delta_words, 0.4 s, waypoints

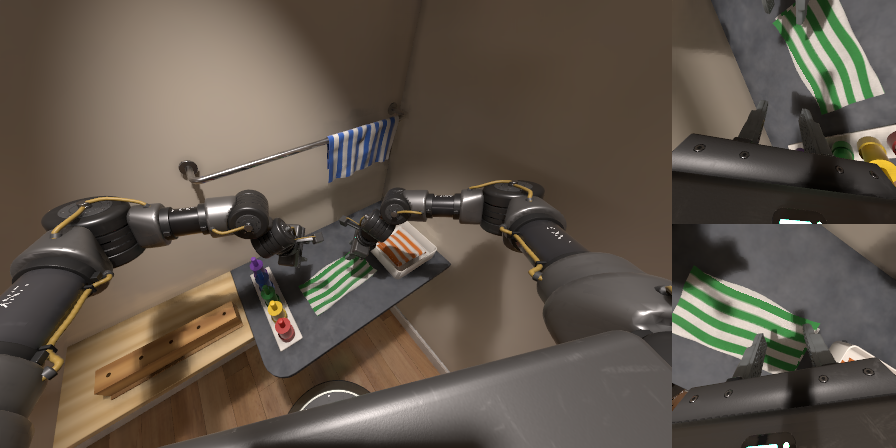R 53 663 457, -32 92 24, 26 -16 95, 50. L -100 583 400, 21 87 44, -10 46 -88, 43. Base. Head -11 49. Camera 773, 0 75 66, 100 0 0

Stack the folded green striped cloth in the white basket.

R left 16 down 9 near 19 tipnear 3 cw 14 tipleft 3 open 5 L left 10 up 6 away 3 tipnear 4 ccw 12 tipright 14 open 3 B500500500
